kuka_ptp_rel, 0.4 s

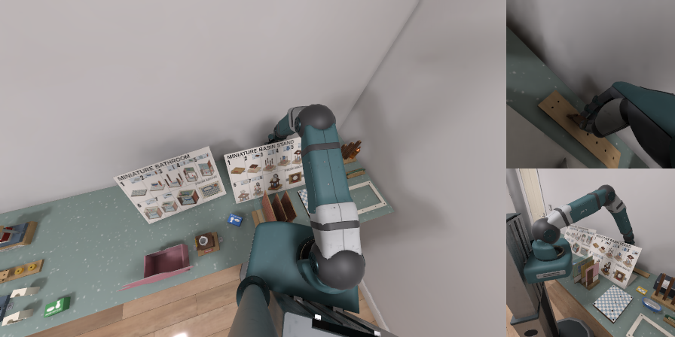R joints -18 62 83 10 -12, 639 199 76, -16 -19 -97, 86 46 -23, 3, tips 15 36 124, 24 54 126, 7 54 126. Torso joints 788. Base. Head 12 60. Camera 6 188 903, 49 11 -86, 22 -98 0

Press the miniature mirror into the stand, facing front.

PTP_REL {A1 -0.01, A2 -0.83, A3 0.38, A4 0.46, A5 0.00}
GRIP(0.0)
